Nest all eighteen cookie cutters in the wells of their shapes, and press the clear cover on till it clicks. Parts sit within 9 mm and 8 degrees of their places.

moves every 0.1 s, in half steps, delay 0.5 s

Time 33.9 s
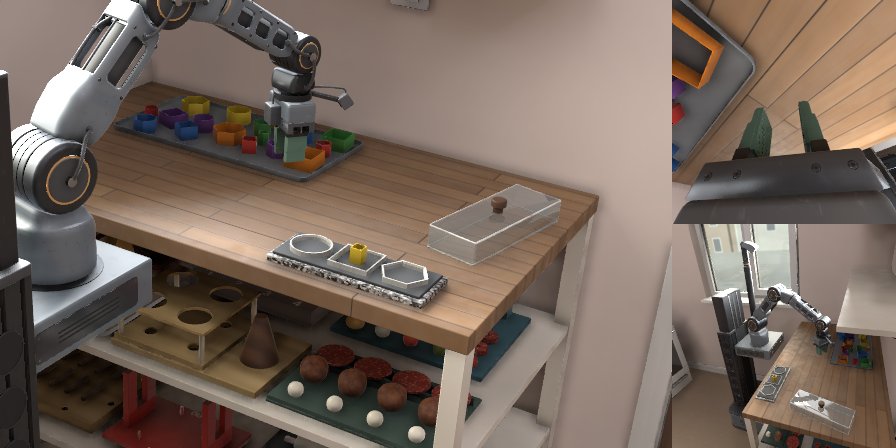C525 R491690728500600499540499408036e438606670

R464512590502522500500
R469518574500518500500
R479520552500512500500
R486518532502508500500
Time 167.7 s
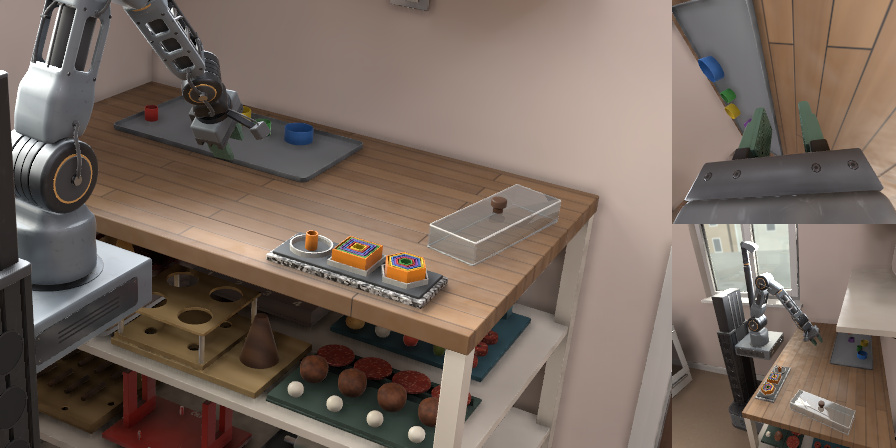C525 R463689734521582554474558422036e418591654

R445500594485442477500
R445502594485442477500
R445502594487442478500
R445500594487442478500
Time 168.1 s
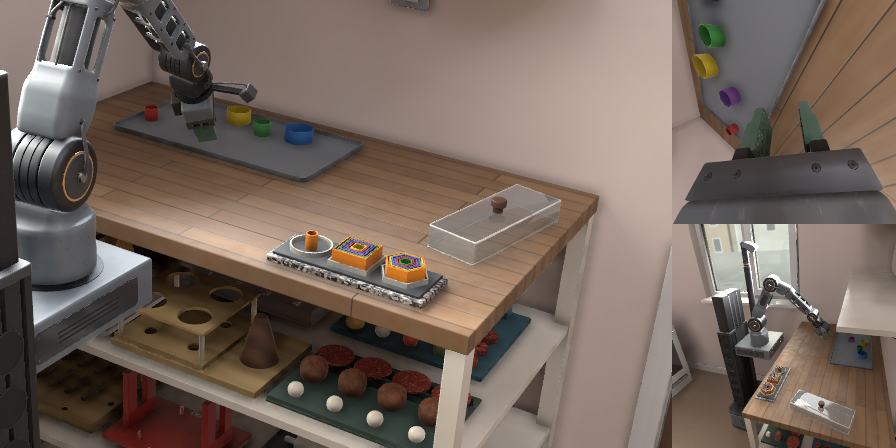C525 R451689754517585549519546413036e417595666

R443500594487442480500
R443502594489440480500
R445502596492440481500
R450502589492444483500
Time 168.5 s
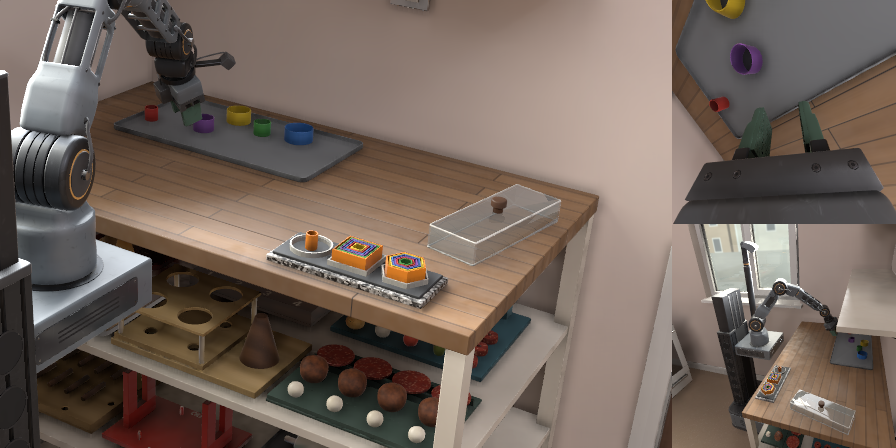C525 R439690774512589545560529426036e415603679

R456506577493452485500
R465512557495464489500
R478516538498476492500
R489512523501486496500
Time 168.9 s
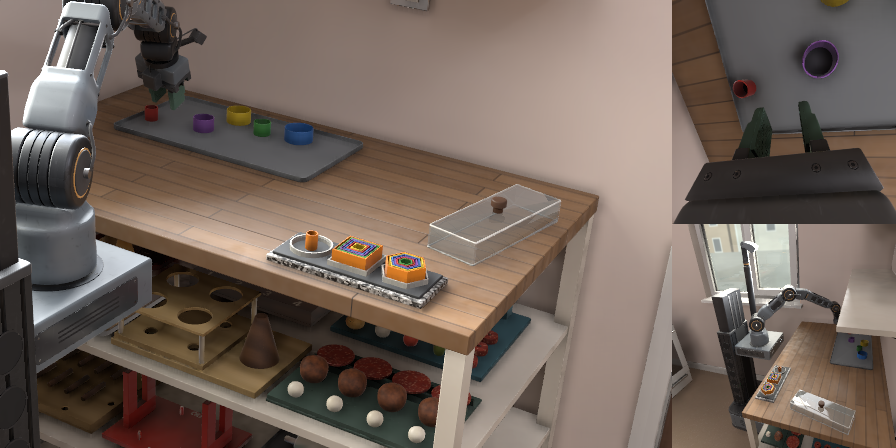C525 R427690795507591541590512458036e412615693

R496506511
R499500504
R500498502500500502500
hold
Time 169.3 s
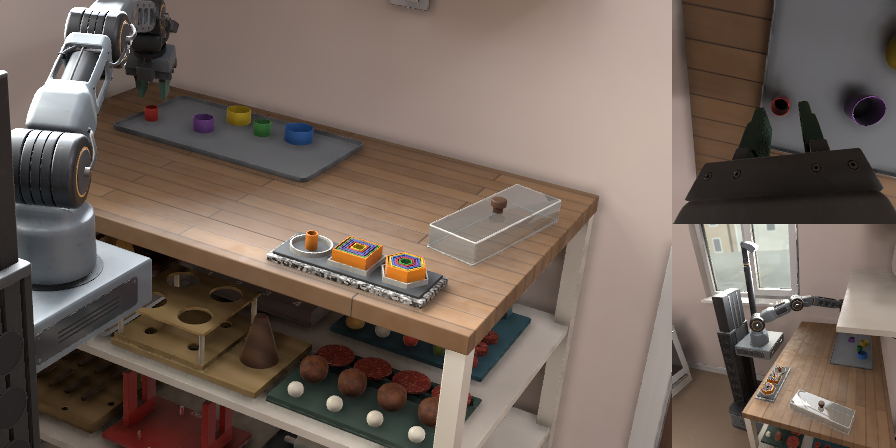C525 R418692809504593537599501488036e409635706

R502502500500500500500
R500500500
hold
hold
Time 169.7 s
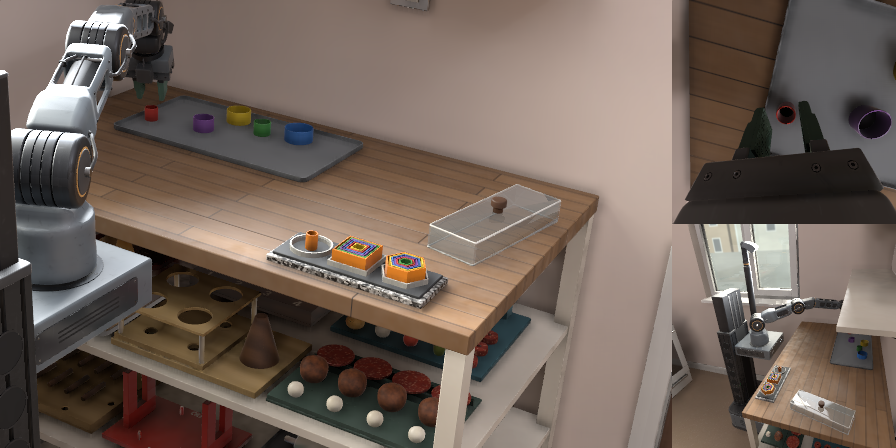C525 R417693811503593538600500492036e408641708

R500512502
R501524504
R500536502
R500536500500500500495
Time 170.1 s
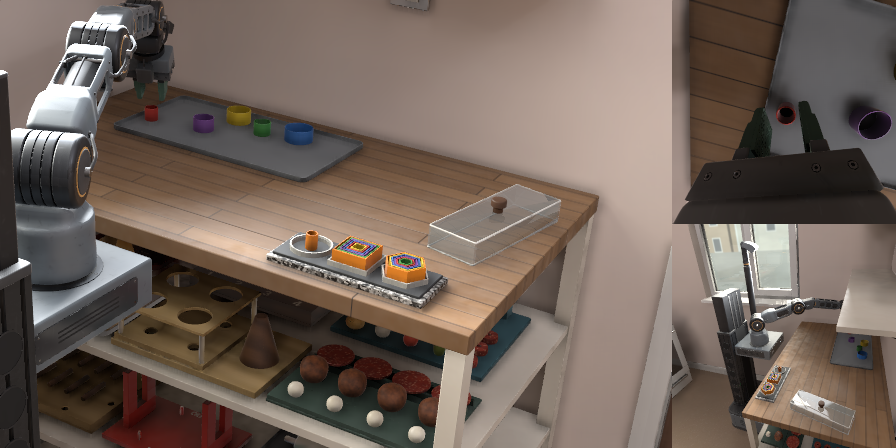C525 R417693811503593538600500492036e409642708

R500528500
R500514500500500500495
R500504500
R500500500500500500495
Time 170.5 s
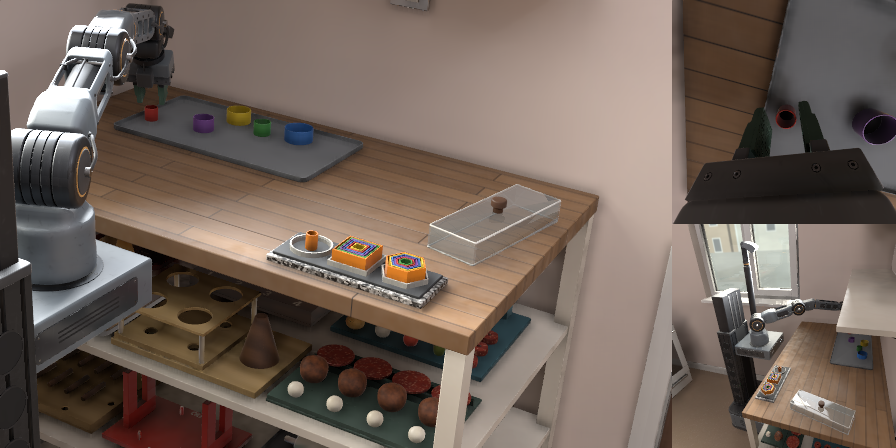C525 R417697812503593537600500492036e409644709

hold
R500498500500500500495
R502500500500500500495
hold
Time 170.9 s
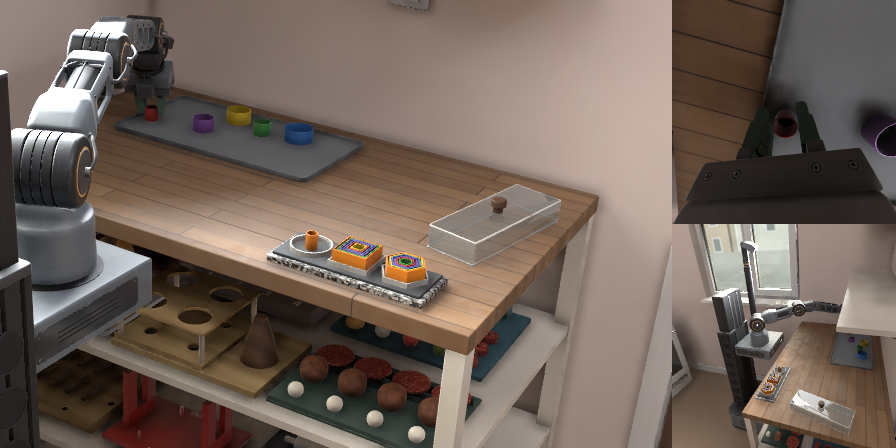C525 R417702812503593537600500492031e409646709

R500500500500500500495
hold
R500500500500500500504
R500496500
R500478500
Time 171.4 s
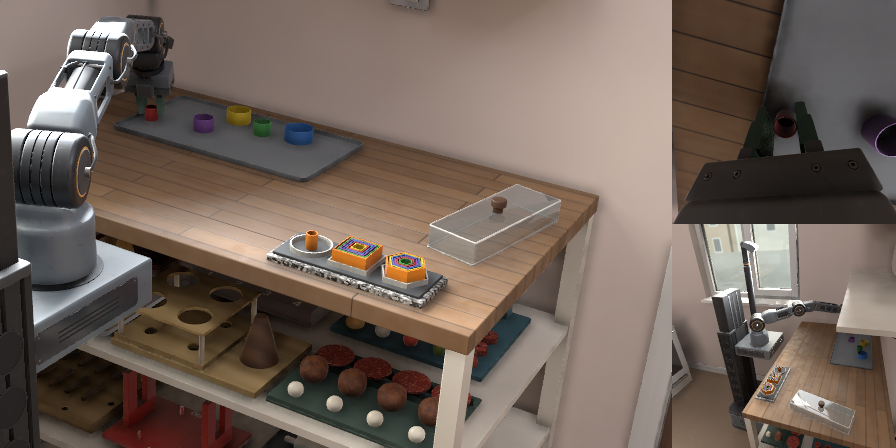C525 R417702812503593537600500492029e409646709

R502458498
R506450489
R513452477
R527456457500502500500
R539460436
R548468418498504500500
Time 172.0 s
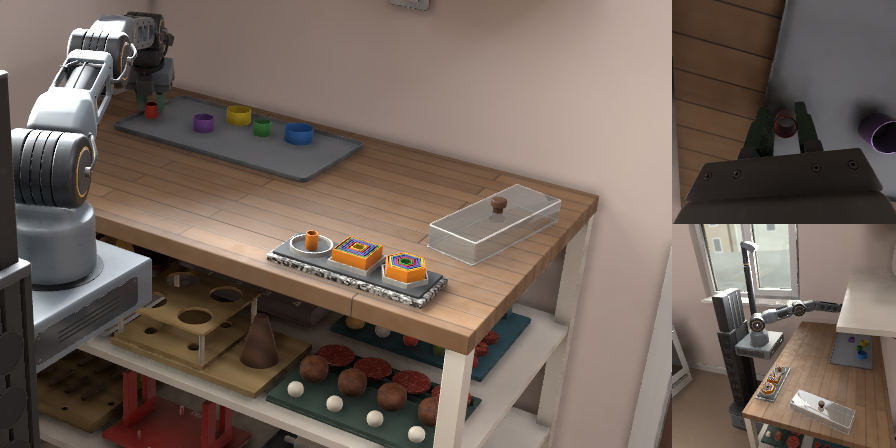C525 R417699812503593537600500492028e409645709

R554478408498504500500
R557490404498504500500
R557498404498504500500
R555502404500504500500
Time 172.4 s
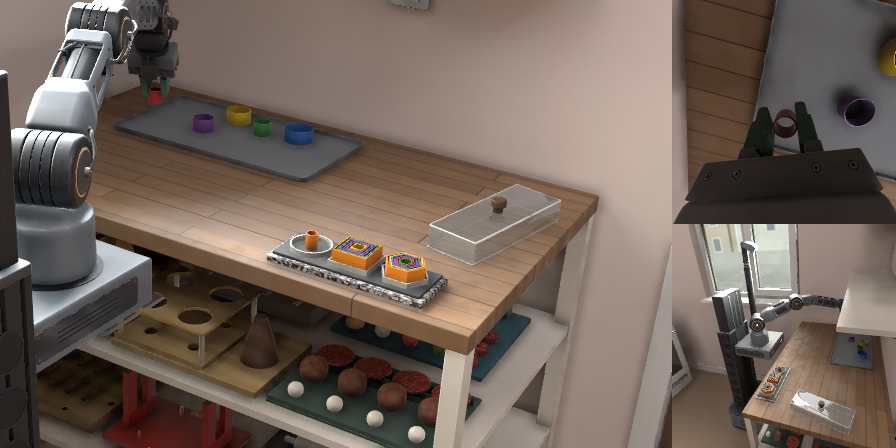C525 R421689805503593538600500492028e410633705

R555502404500504500500
R557500404498504498500
R557500404498504500500
R557502404498504500500
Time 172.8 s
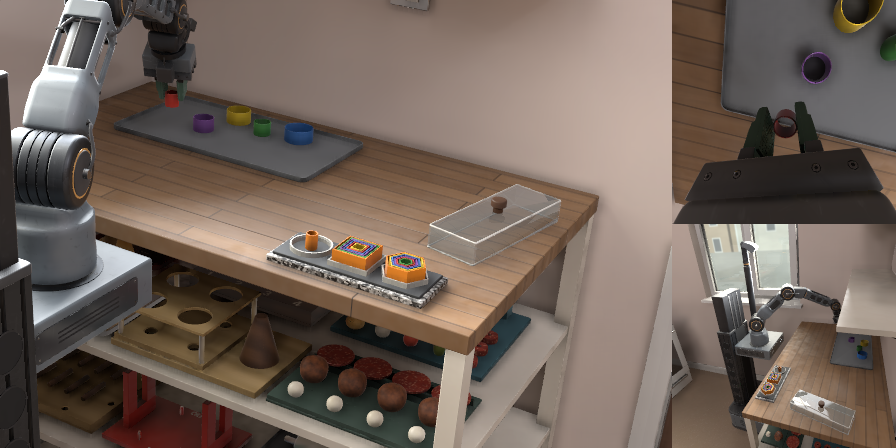C525 R432685786504593537599500489028e414613691

R557502404498504500500
R557500406498504500500
R557500406498506500500
R557500406
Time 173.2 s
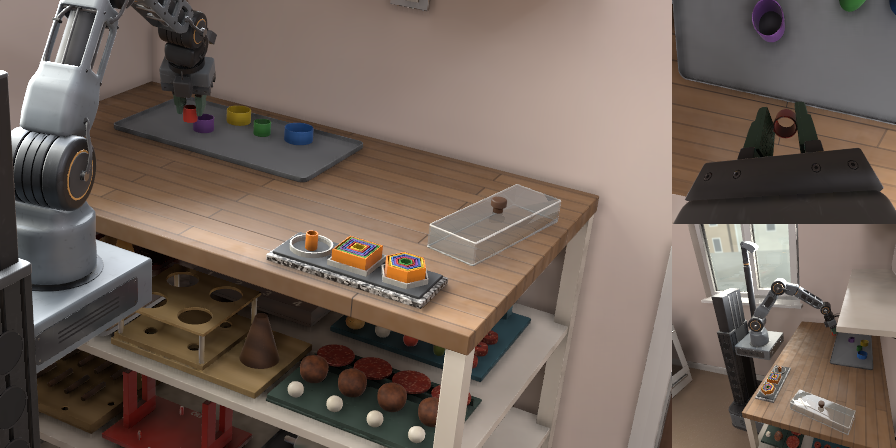C525 R444685765505593537599500486028e417602677

R555500406500504498500
R557500406500504498500
R557500406498504500500
R557502406498504500500
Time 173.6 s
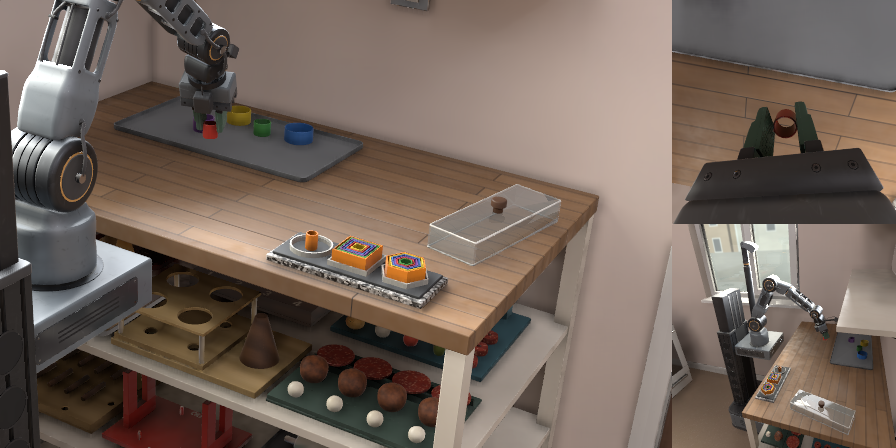C525 R456685745506593537599501483028e419595665

R557502406498504500500
R557500406498504500500
R557500406498504500500
R557500406500504500500
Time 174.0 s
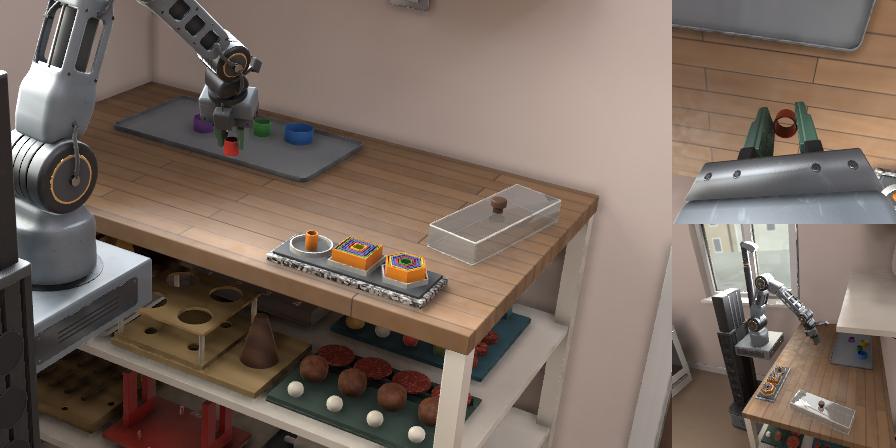C525 R468685724508593537598500480028e419591654

R557500406500504500500
R557500406498504500500
R559502405498504500500
R559502407498504500500
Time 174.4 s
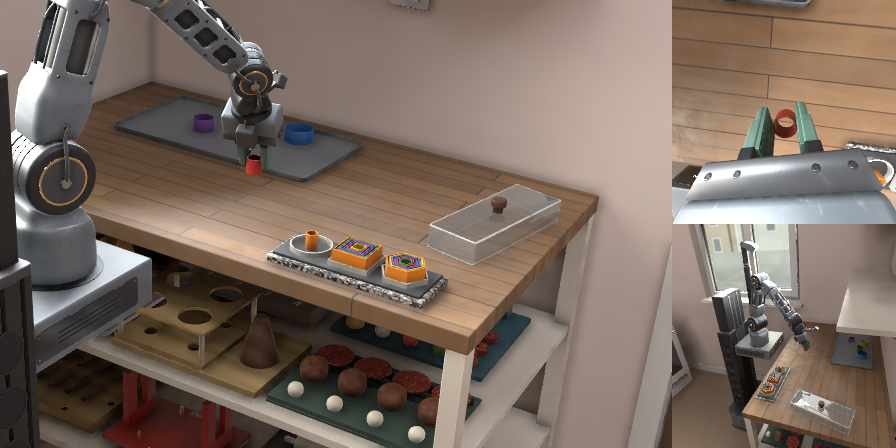C525 R480685704508593537597501477028e420590646

R558500408500504500500
R550504419500504498500
R543508433498504498500
R531514452
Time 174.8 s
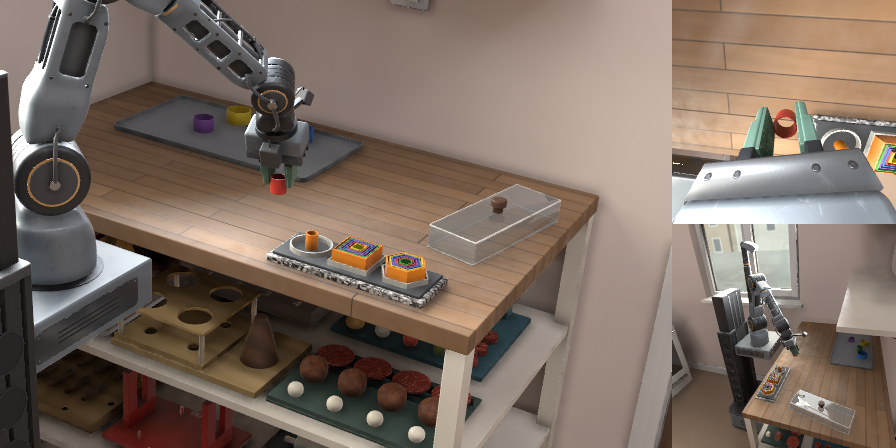C525 R491685684509593537597501475028e422590642

R520516469
R509512486
R505506495
hold
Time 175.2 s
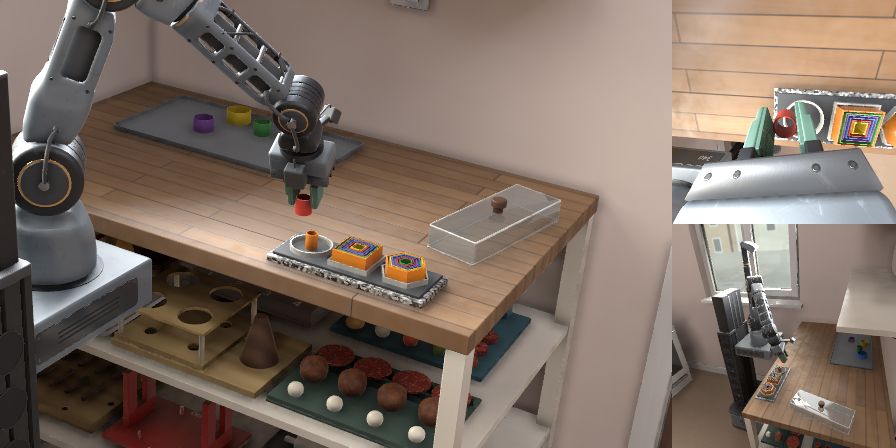C525 R502686665511592536596500472028e428591638

hold
hold
R497506503500502502500
R497516503
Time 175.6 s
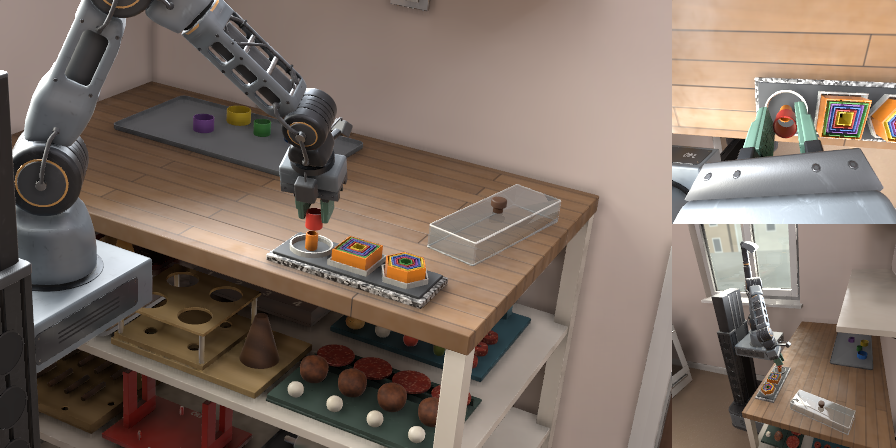C525 R506688660511593535596500471028e432592636

R496526501
R498530500502500500500
R500532500
R500532500
R500522500
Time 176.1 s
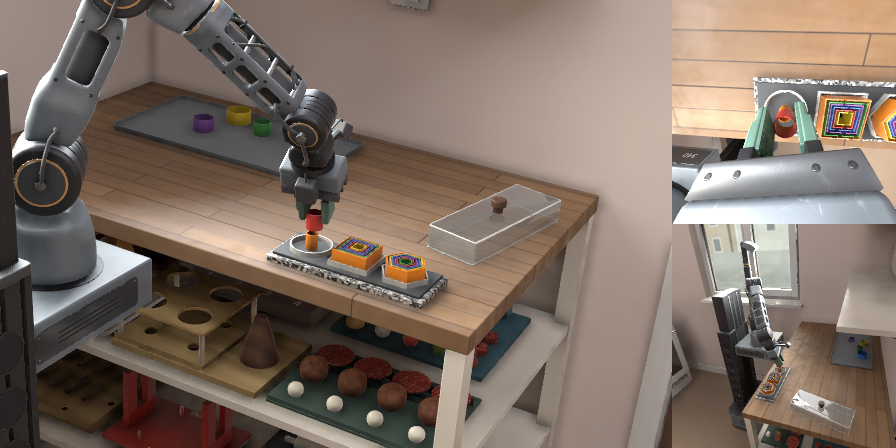C525 R506689660511593535596500471028e432593636

R500512500
hold
hold
R500502500500500500510
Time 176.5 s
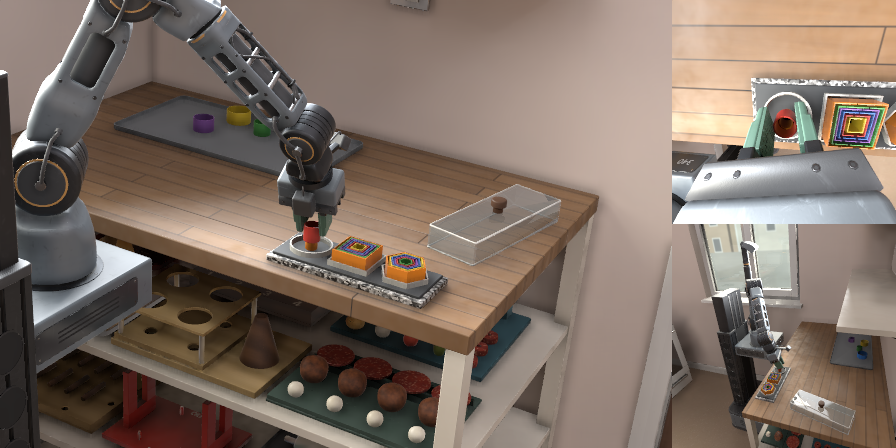C525 R505695660511593536596501470028e436594636

R500502500500500500508
hold
hold
hold
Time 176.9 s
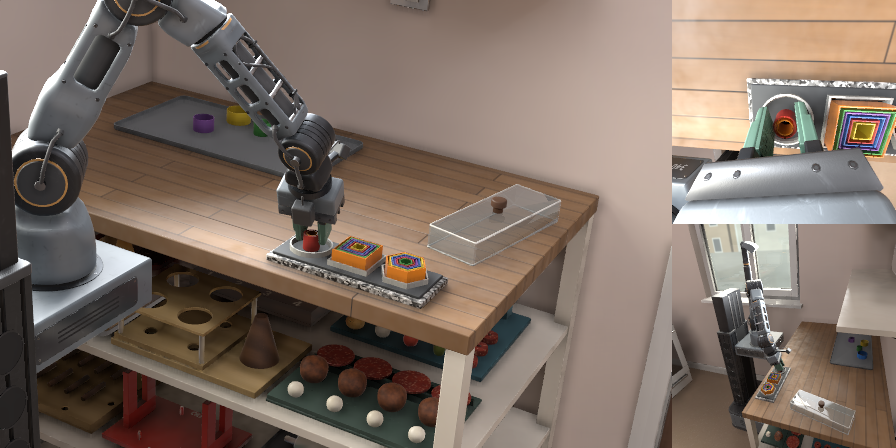C525 R506698660511593536596501470028e438595637

hold
R500488500
R500468500
R499458506500500500508
R498462517
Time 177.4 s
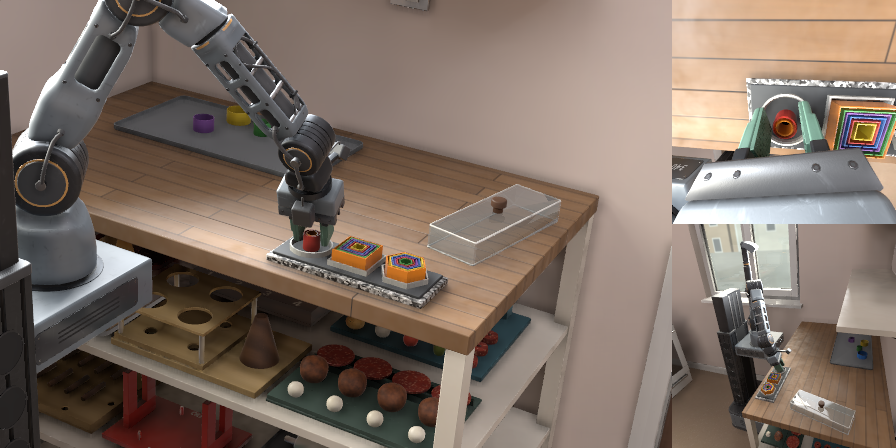C525 R506698660511593536596501470036e438595637

R494476538
R487488564
R482498586502500500500
R479500599
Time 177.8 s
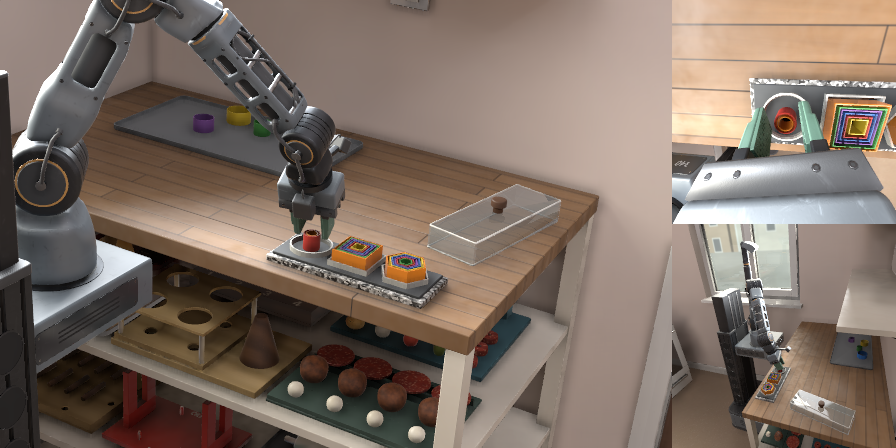C525 R505694660511593536596500470036e436594636

R478500607504500499500
R477500609
R477500609
R477500609503500497500
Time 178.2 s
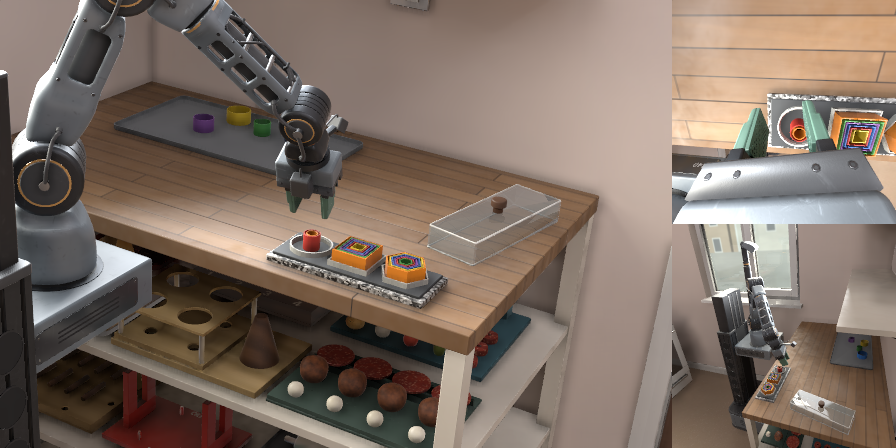C525 R504690670511593536596501470044e432593639

R479500611
R477500611504500499500
R477500611
R477500609504500499500
